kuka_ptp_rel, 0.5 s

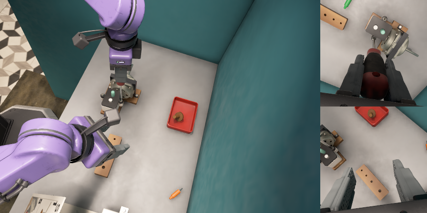R joints 105 61 85 101 81 72 -24, 592 -209 227, 42 41 -81, 70 -72 0, 60. L joints 125 -12 40 46 6 -101 74, 585 -27 235, -1 0 -100, -11 99 0, 32. Torso joints 748. Camera 640 -404 788, 9 46 -88, 99 6 13

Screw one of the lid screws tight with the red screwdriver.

L: PTP_REL {A1 2.35, A2 -3.01, A3 -8.16, A4 0.65, A5 8.61, A6 2.14, A7 42.42}
L: GRIP(0.9)
